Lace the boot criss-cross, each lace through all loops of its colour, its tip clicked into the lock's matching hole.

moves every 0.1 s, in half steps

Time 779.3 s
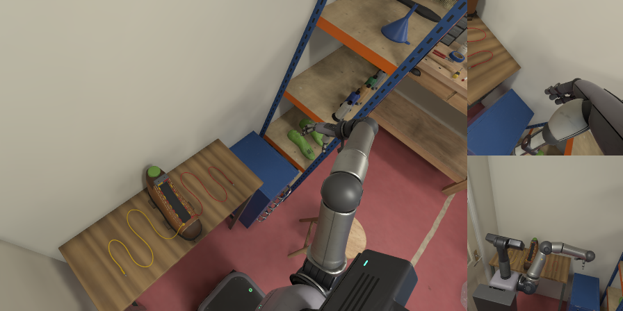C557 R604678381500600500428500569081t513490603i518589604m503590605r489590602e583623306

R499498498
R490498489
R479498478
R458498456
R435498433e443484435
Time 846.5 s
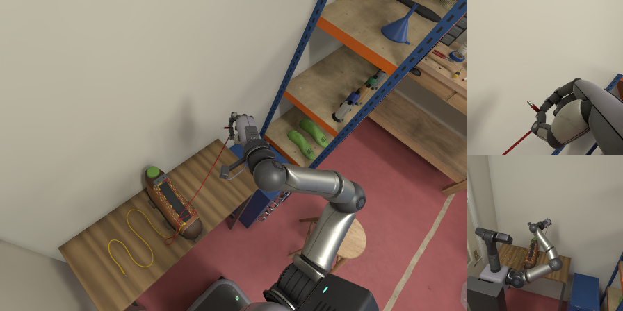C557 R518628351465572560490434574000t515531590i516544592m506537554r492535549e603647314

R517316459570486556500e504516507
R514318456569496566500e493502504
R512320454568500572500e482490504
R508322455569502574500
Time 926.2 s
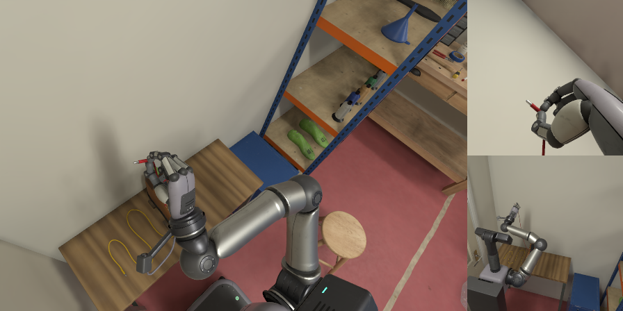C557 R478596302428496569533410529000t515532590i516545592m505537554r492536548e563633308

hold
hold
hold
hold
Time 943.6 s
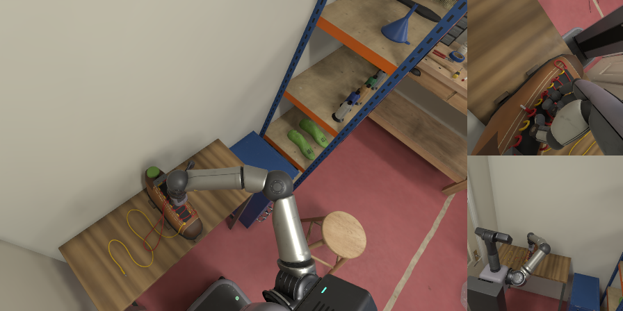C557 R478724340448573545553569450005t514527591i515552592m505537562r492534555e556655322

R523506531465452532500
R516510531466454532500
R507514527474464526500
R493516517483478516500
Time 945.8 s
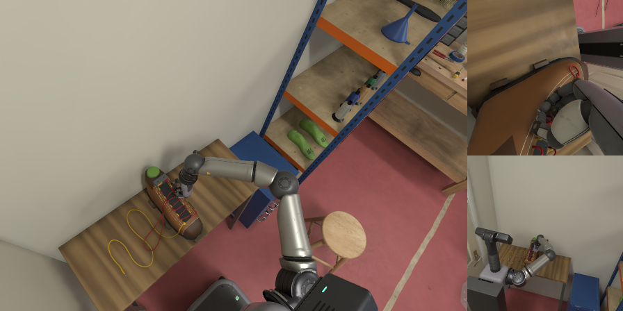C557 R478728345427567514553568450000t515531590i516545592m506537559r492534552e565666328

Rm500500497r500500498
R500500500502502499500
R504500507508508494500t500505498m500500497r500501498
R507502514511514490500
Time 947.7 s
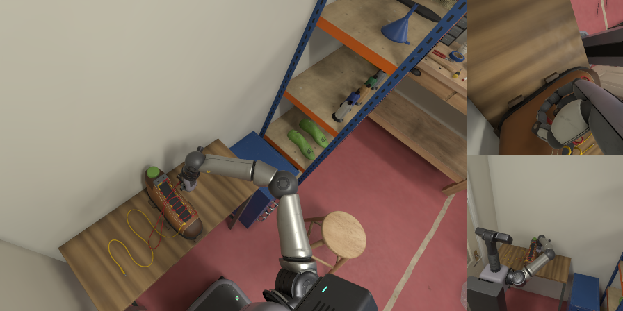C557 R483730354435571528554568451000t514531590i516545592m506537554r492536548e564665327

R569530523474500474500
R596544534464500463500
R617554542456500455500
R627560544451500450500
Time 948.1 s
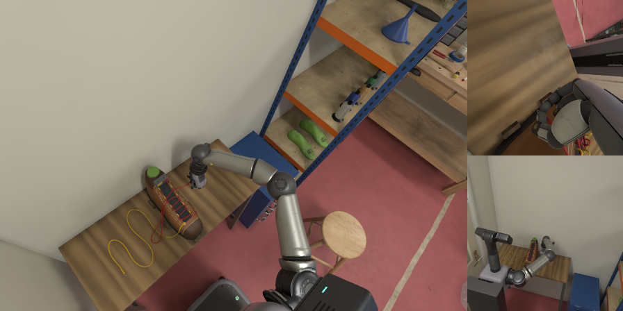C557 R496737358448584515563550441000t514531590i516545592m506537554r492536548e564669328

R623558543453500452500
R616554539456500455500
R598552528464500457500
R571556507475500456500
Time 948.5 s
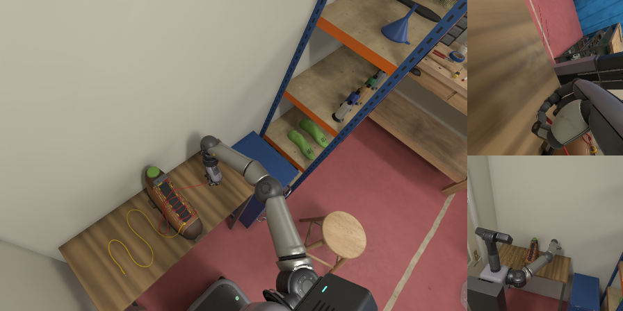C557 R515746364470595493572518433000t514531590i516545592m506537554r492536548e555681328

R536556483487502457500
R496552460504502462500
R469544446515502467500
R454540440522500473500
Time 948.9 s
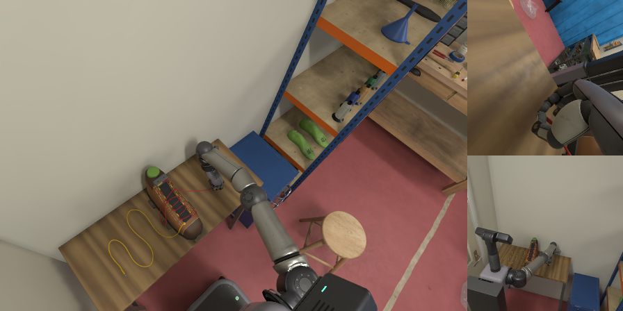C557 R518755361490599490573500432000t514531590i516545592m506537554r492536548e547689324

R455538444520500479500
R467536460
R481530476508500494500
hold
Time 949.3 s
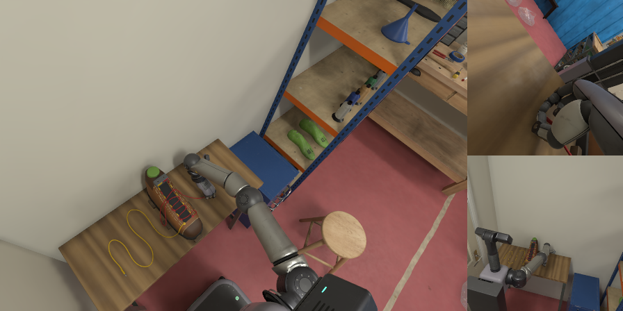C557 R513761354500600499573499432000t514531590i516545592m506537554r492536548e543690322

hold
R499502498502500501500
hold
R499498498
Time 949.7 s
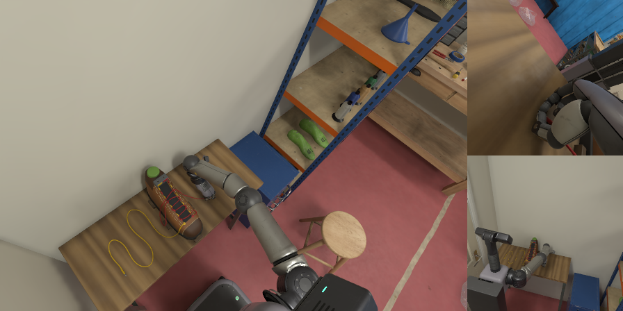C557 R512762354500600500573500432000t514531590i516545592m506537554r492536548e543690322

hold
Rt501503499i501497498
Rt500501500i500499500
Rt500499500i500501500
Rt500497500i500503500
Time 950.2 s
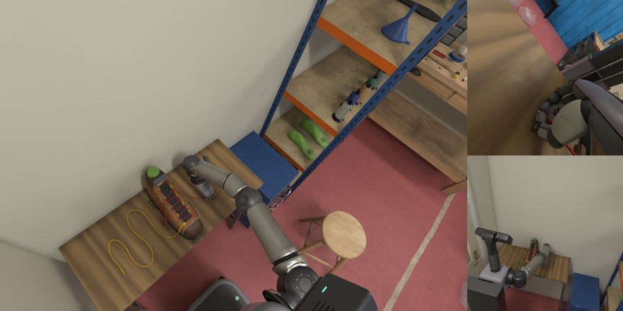C557 R512762354500600500573500432000t514531591i516545592m506537554r492536548e543690322

Rt500495500i500504500
Rt500496500i499506500m500500503r500499502
Rt500498500m500500505r500499504
Rm500500505r500499505
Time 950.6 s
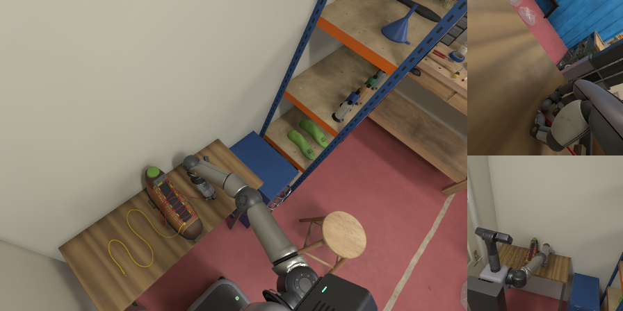C557 R512762354500600500573500432004t514527590i515551592m506537557r492535550e543690322

Rm500500505r500499505
hold
hold
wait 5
R499494496
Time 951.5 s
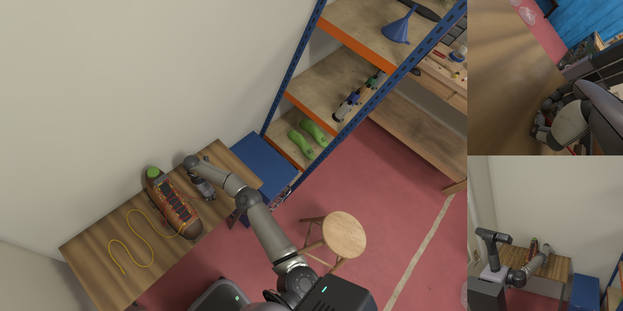C557 R512762354500600500573500432005t514527590i515552592m506537562r492534555e543690322

R492486490
R486478482
R478480473
R477484471
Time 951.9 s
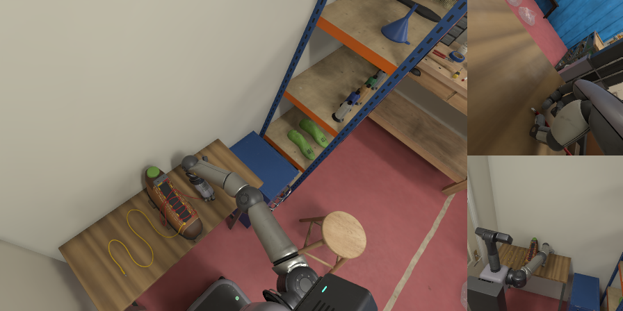C557 R511760352500600500573500432005t514527590i515552592m506537562r492534555e543688323

R481490476
hold
hold
hold
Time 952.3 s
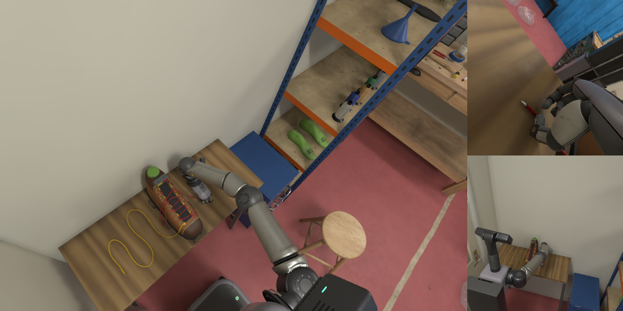C557 R508759350500600500573500432005t514527590i515552592m506537562r492534555e543687322

R499498498
hold
hold
hold
R502506499500494500500
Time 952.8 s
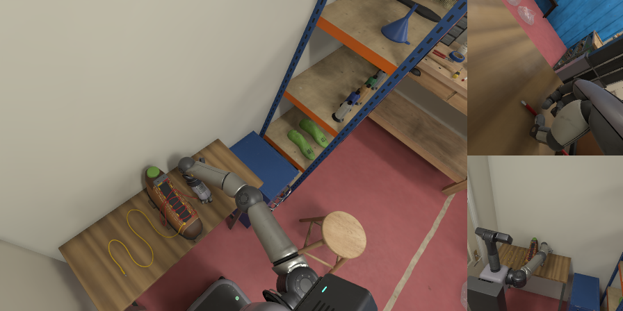C557 R508759350500600500573500432005t514527590i515552592m506537562r492534555e542687322

R504512499500488500500
R504518499
R503520497500492500500
hold
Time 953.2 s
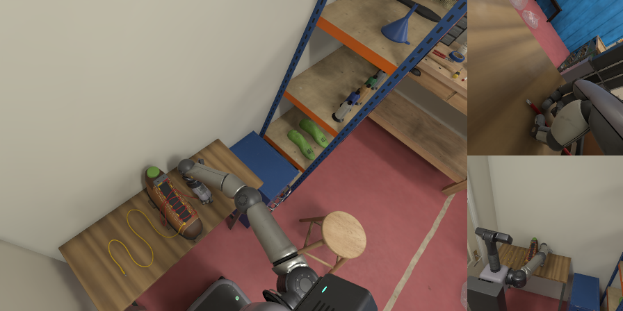C557 R509762350500600500577500436005t514527590i515552592m506537562r492534555e542688322

R501508498
R501502498
hold
hold
Rt500505500i500495500
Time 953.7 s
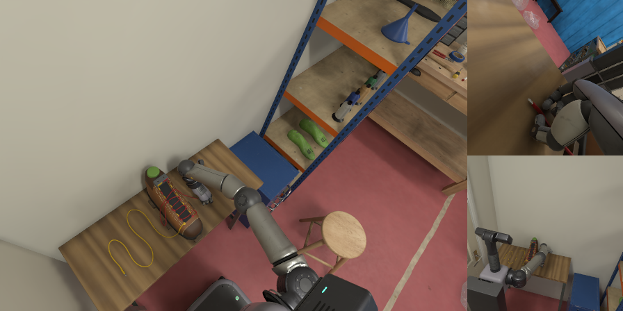C557 R509762350500600500577500436005t514527590i515551591m506537562r492534555e542689322

hold
hold
Rt500503500i500495500
Rt500503500
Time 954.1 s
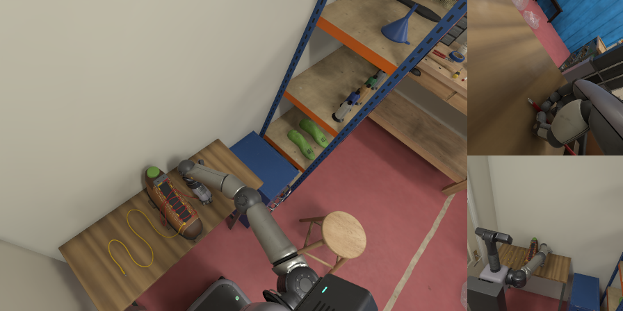C557 R509762350500600500577500436000t514532591i516546592m506537562r492534555e542689322

Rt500499500i500499500
Rt501502499i501498499
Rt501504498i501496498m500500497r500500498
Rt501505498
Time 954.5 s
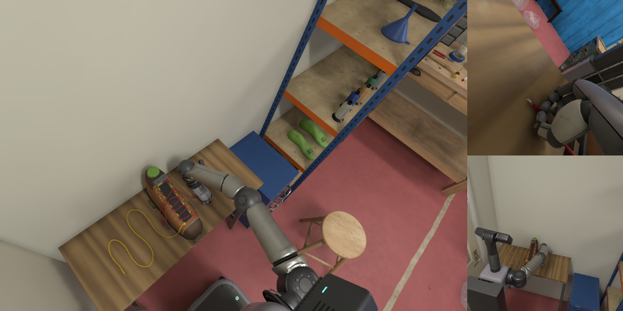C557 R509762350500600500577500436000t515532590i516545591m506537560r492534554e542689322

Rr500500497
Rm500500497
Rr500500498
Rm500500497r500500498
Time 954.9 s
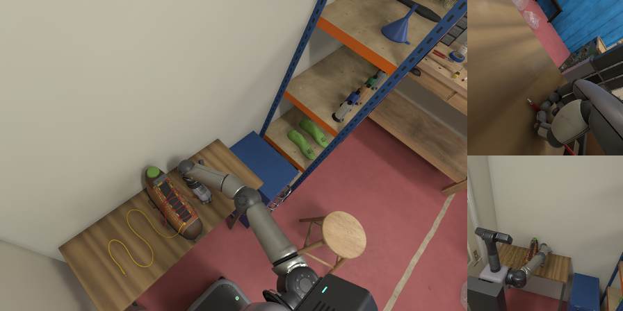C557 R509762350500600500577500436000t515532590i516545592m506537557r492534551e542689322

hold
Rm500500498r500501498
R501488498
R499468498
R500430500500496500500r499501499
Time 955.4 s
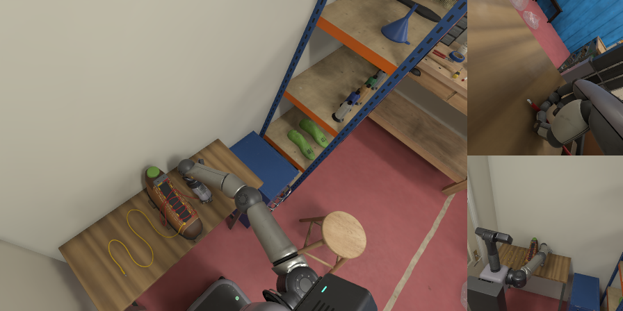C557 R509760350500600500577500436000t515532591i516545592m506537555r492535549e542688322

R502388501500488500500
R509354506500466500500
R519338513500436500500
R528334520501408498500e541368492
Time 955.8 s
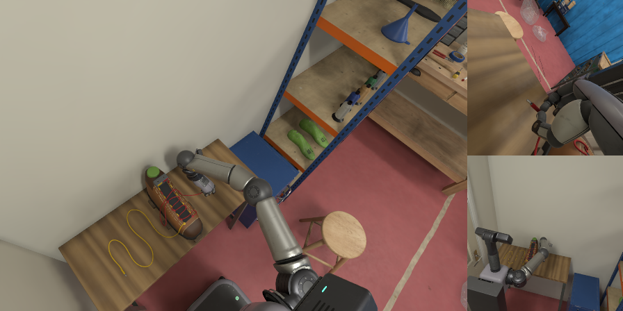C557 R510740352499600500588501453000t515532591i516545592m506537555r491536548e547675324

R534340526501388498500e545356479
R537348524503378497500e556354469
R536354522506374493500
R531360515513374489500
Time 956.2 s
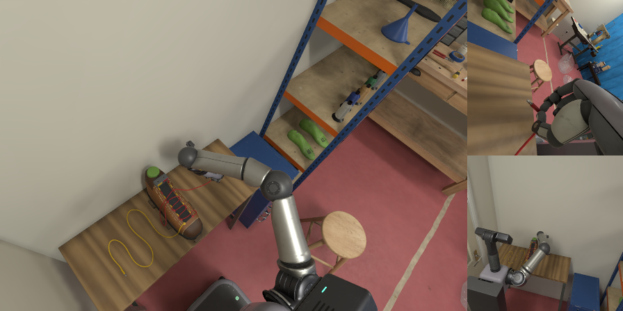C557 R515717356500600502599500514000t515532591i516545592m506537555r491536548e555654321

R523364508522374487500
R515368500529374485500
R508374492537376485500
R504378485543378485500e629456466
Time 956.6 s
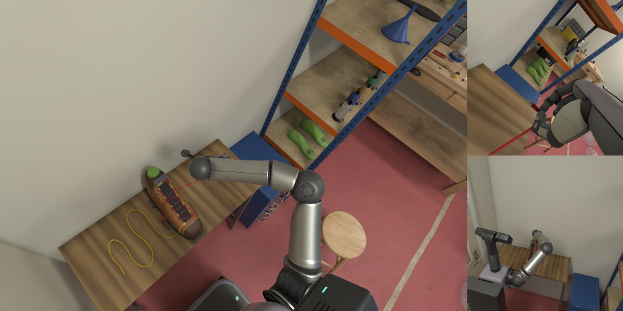C557 R518697357501598518570487571000t515532591i516545592m506537555r491536548e570640315

R502380478549380486500e641476469
R498380475555382488500e652512483
R495374472558386491500e659560503
R494362467565392499500e654608519
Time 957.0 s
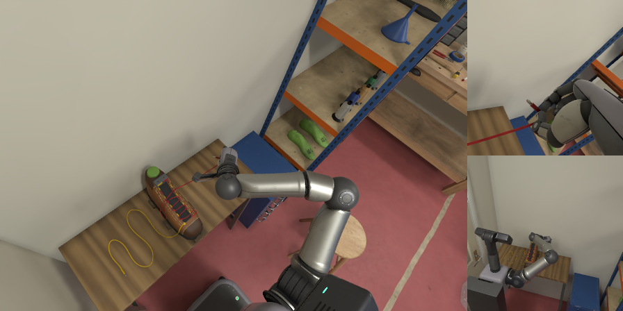C557 R518679355487590541515461591000t515532591i516545592m506537555r491536548e592639312

R494344467568400508500e638640527
R498328468571416521500e608642523
R500318469569436535500e572620517
R502314469564456548500e541582509
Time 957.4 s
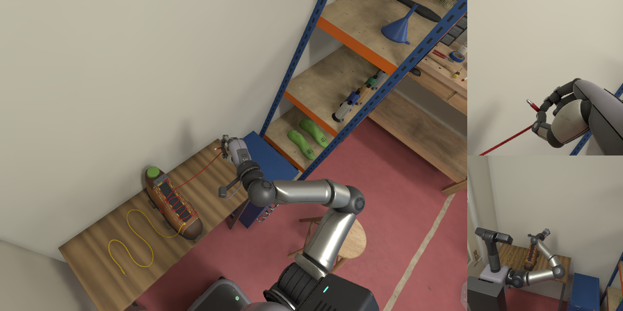C557 R516653351456569558485431571000t515532591i516545592m506537555r491536548e610658316

R500314469557468559500
R496318470549476563500
R493324471545478564500
R491346473539482556500
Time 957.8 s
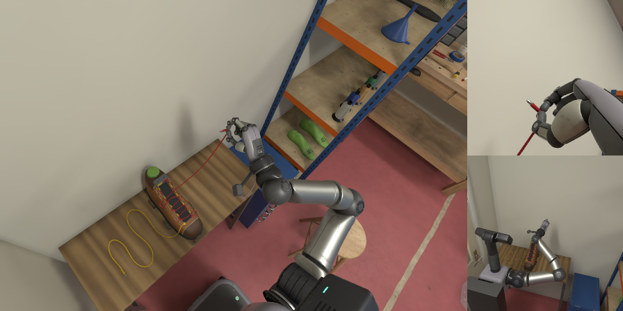C557 R515624346432534564502413548000t515532591i516545592m506537555r491536548e613663316

R491378479529486545500
R492418485521490530500
R494454492512494518500
hold
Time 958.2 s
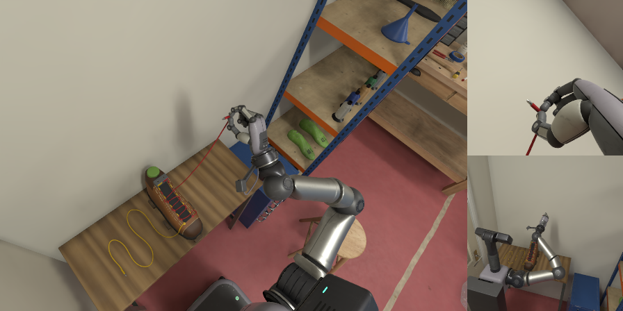C557 R514611344424515563514409539000t515532591i516545592m506537555r491536548e611660316

hold
hold
hold
hold
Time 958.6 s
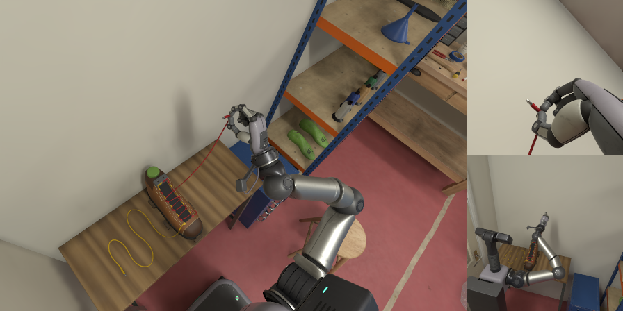C557 R514610344424514563515409538000t515532591i516545592m506537555r491536548e611660316

hold
hold
R496500499
hold
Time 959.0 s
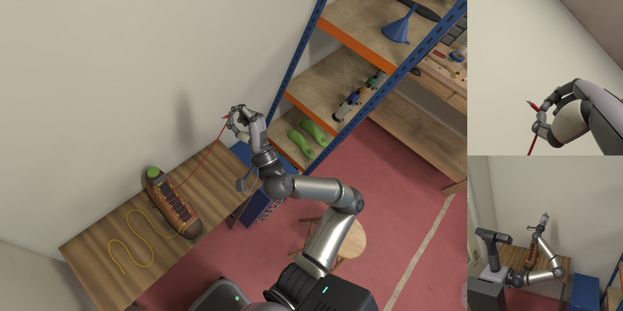C557 R514610344424514563515409538000t515532591i516545592m506537555r491536548e611660316

hold
R497498497
R497498497
hold
hold
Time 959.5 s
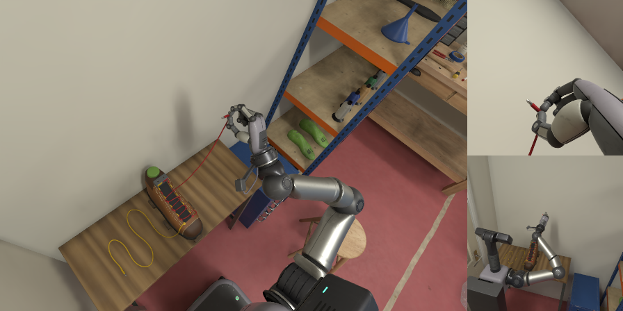C557 R514610344424514563515409538000t515532591i516545592m506537555r491536548e610660316

hold
hold
hold
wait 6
R503516503498498493500
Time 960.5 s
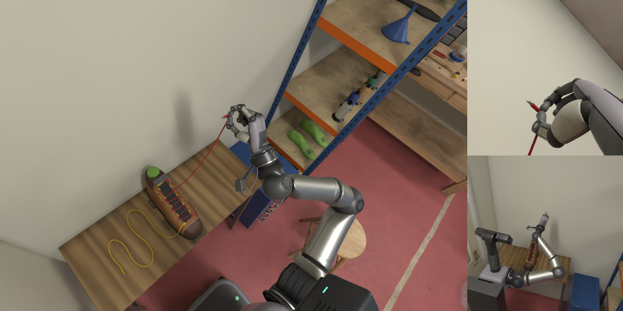C557 R514610344424514563515409538000t515532591i516545592m506537555r491536548e610660316

R510536511494496482500
R520570524487492465500
R528600534480490449500
R536628545475488437500
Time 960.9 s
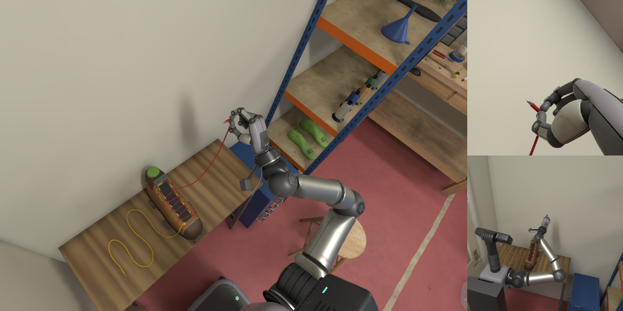C557 R516619347425528560501410544000t515532591i516545592m506537555r491536548e614665315

R538644550474486429500
R538654552473484424500
R536658551475484425500
R524664548477486430500
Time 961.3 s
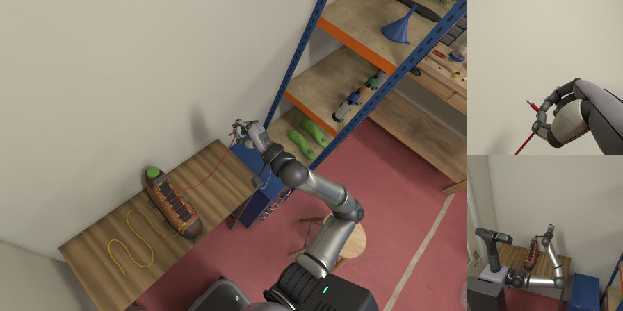C557 R523642355438562549466423554000t515532591i516545592m506537555r491536548e620675314

R511668542482490437500
R489672534489496447500
R468674527498504460500
R445672518509510473500
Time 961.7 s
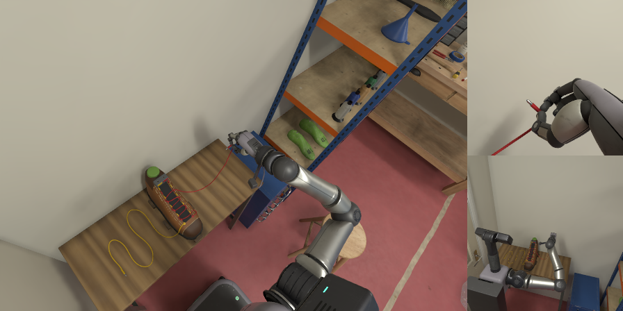C557 R523669361458581542444441558000t515532591i516545592m506537555r491536548e621680313

R428666507516514486500
R414656496524516496500e451474537
R406642481528518503500
R397616460534518511500
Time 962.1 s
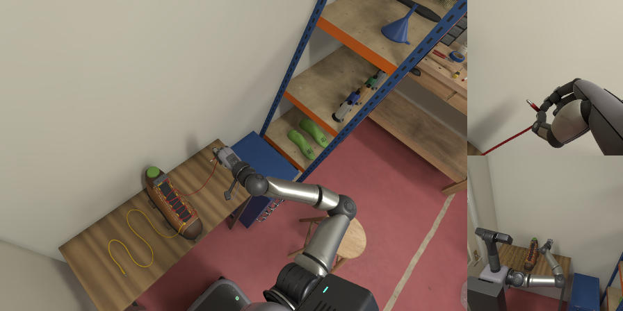C557 R513694363468578553445439557000t515532591i516545592m506537555r491536548e615677318

R391586442539516517500
R391556427542516520500
R396534418542514520500
R399520415542514522500
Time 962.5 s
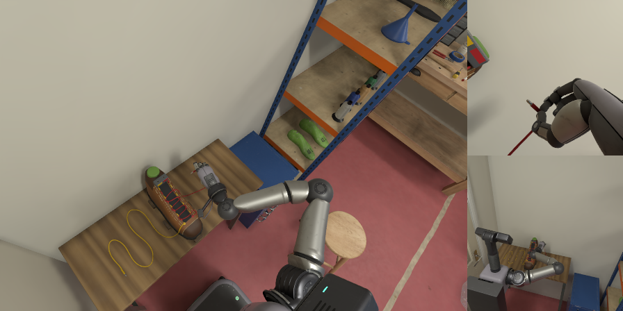C557 R497705355469563571455424548000t515532591i516545592m506537555r491536548e592671327

R404516416540514519500e317514517
R418526428533512517500
R432538444524510513500
R449552466
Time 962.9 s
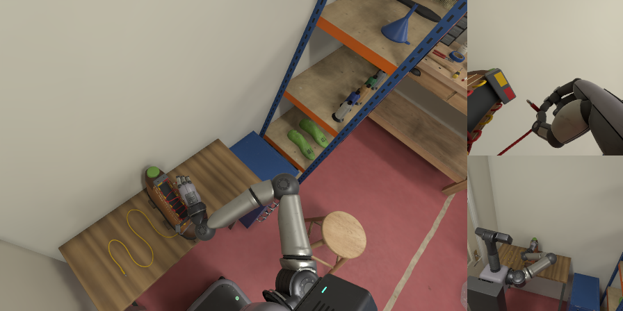C557 R483708345469546583466413535000t515532591i516545592m506537555r491536548e566673329

R463560482
R472560490
R478554496
R485536496
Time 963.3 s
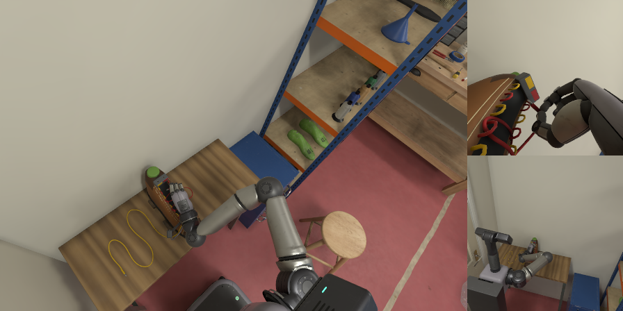C557 R478717343469543585468411533000t515532591i516545592m506537555r491536548e556679328

hold
R497506497
hold
hold
